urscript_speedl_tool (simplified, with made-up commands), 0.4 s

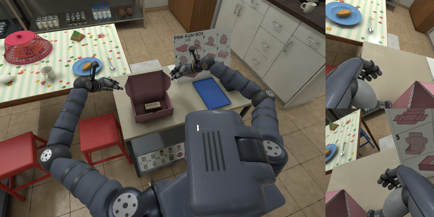R 76 673 744, -78 58 -24, -3 35 94, 60, tips 15 9 124, 21 84 125, 4 84 125, -13 85 122, -27 85 109. L -226 672 653, 79 58 22, 49 -35 -80, 59, tips 15 -10 124, 21 -84 126, 4 -84 125, -12 -85 122, -27 -87 110. Base. Camera 1596, 2 80 60, 100 -3 0

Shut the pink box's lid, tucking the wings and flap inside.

right: speedl(in_tool([0.029, -0.047, 0.051, 0.18, -0.01, 0.00]), a=5)
right: rq_move(131)
right: set_thumb([0.000, 0.008, 0.000])
right: set_index([0.000, -0.013, 0.000])
right: set_middle([0.000, -0.013, 0.000])
right: set_ring([0.000, -0.013, 0.000])
right: set_little([0.001, -0.017, 0.000])
left: speedl(in_tool([0.032, 0.046, 0.053, -0.18, -0.02, 0.02]), a=5)
left: rq_move(133)
left: set_thumb([0.000, -0.008, -0.001])
left: set_index([0.000, 0.013, -0.001])
left: set_middle([0.000, 0.013, 0.000])
left: set_ring([0.000, 0.013, 0.000])
left: set_little([0.001, 0.010, 0.001])
set_base([0.000, 0.000, 0.000])
